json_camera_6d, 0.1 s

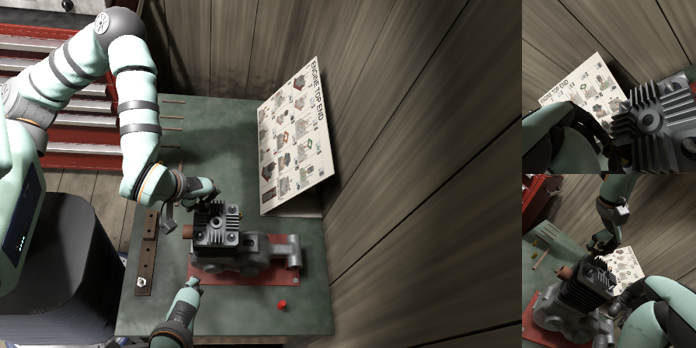R -132 239 678, -6 34 94, 37 -87 33, 14, tips 14 20 91, 14 58 92, 6 36 62. L -132 67 825, -9 50 86, -83 44 -34, 5, tips 14 -27 91, 15 -52 92, 5 -36 62. Base. Camera 1797, 13 -51 -85
{"right": {"position": [-0.132, 0.239, 0.678], "rotation": [-0.928, -0.366, 0.074, 0.369, -0.868, 0.332], "gripper": 0.014, "thumb": [0.014, 0.020, 0.091], "index": [0.014, 0.058, 0.092], "middle": [0.006, 0.036, 0.062]}, "left": {"position": [-0.132, 0.067, 0.825], "rotation": [0.553, 0.747, -0.370, -0.828, 0.443, -0.343], "gripper": 0.005, "thumb": [0.014, -0.027, 0.091], "index": [0.015, -0.052, 0.092], "middle": [0.005, -0.036, 0.062]}, "base": [0.000, 0.000, 0.000]}

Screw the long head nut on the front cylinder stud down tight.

{"right": {"position": [-0.132, 0.239, 0.678], "rotation": [-0.928, -0.366, 0.074, 0.369, -0.868, 0.332], "gripper": 0.014, "thumb": [0.014, 0.020, 0.091], "index": [0.014, 0.058, 0.092], "middle": [0.006, 0.036, 0.062]}, "left": {"position": [-0.133, 0.067, 0.825], "rotation": [0.878, 0.458, -0.138, -0.466, 0.753, -0.464], "gripper": 0.006, "thumb": [0.014, -0.023, 0.091], "index": [0.015, -0.047, 0.092], "middle": [0.005, -0.036, 0.063]}, "base": [0.000, 0.000, 0.000]}
